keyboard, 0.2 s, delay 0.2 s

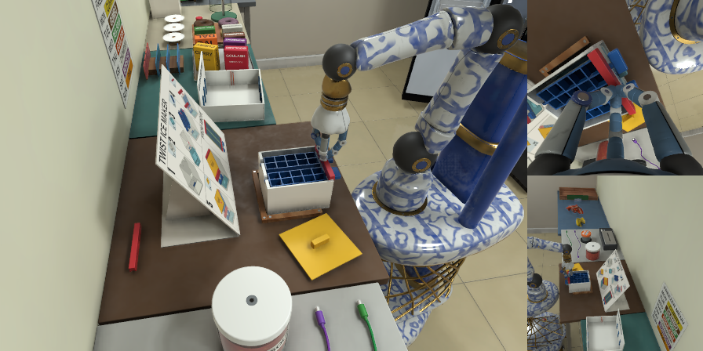R 153 606 721, -2 100 0, 64 1 -77, 0, tips 0 -4 146, 5 4 146, -5 4 146. Base. Camera 731, 0 69 73, 100 1 0

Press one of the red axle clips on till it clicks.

> a21 r14 w5 e4 l1 z19 thumb 0 -37 13 index 39 23 21 middle -37 21 20
